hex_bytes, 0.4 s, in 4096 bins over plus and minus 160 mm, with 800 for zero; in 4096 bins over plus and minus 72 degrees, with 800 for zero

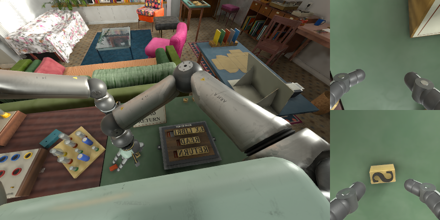R -165 627 154, -2 100 -2, -79 -3 -62, 47, tips 0 -33 145, 23 101 131, 0 32 147, -23 103 129. L -259 601 304, 0 100 0, 100 0 -5, 48, tips 0 33 145, 23 -103 129, 0 -32 146, -23 -96 135. Base. Head -9 54. Camera 683, 0 81 58, 100 0 0

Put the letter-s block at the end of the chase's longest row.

8107F07FD8008008009F48008008008008008008008008008008008008008008008008008009EF800800800800800800800800800800800800800800800800800
